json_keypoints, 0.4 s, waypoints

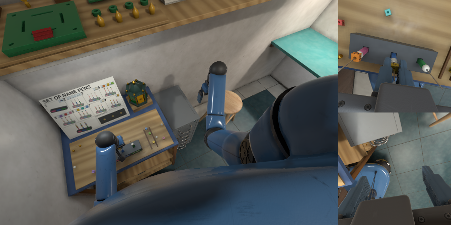R 485 -415 226, 0 0 -100, 0 -100 0, 94. L 411 157 134, 18 3 -98, 13 -99 0, 14. Base. Camera 93 -24 927, 47 -18 -87, -35 -94 0
{"right": {"points": [484.8, -415.1, 345.5, 484.8, -358.1, 225.5, 484.8, -472.1, 225.5]}, "left": {"points": [389.8, 154.4, 252.1, 413.0, 140.8, 134.0, 408.7, 174.2, 134.1]}, "base": [0.0, 0.0, 0.000]}

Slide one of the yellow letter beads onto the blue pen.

{"right": {"points": [485.1, -415.1, 345.0, 485.1, -358.1, 225.0, 485.1, -472.1, 225.0]}, "left": {"points": [389.5, 154.5, 236.1, 412.8, 142.8, 118.0, 409.0, 172.2, 118.1]}, "base": [0.0, 0.1, 0.000]}
